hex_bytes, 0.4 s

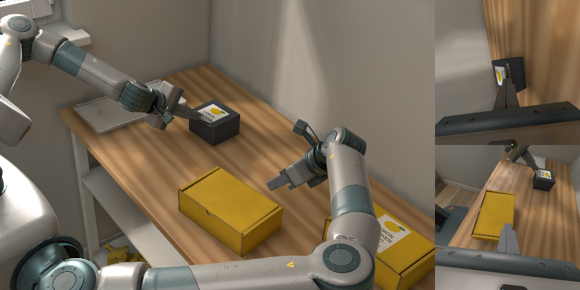R 161 881 1056, -46 77 45, 71 0 70, 0. L -38 940 1439, 61 57 55, -43 82 -38, 0. Base. Camera 1034, 2 59 81, 100 -3 0

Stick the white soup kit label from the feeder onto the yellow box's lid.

7FF804803800800800FF28037A5772800800800FFF800800800
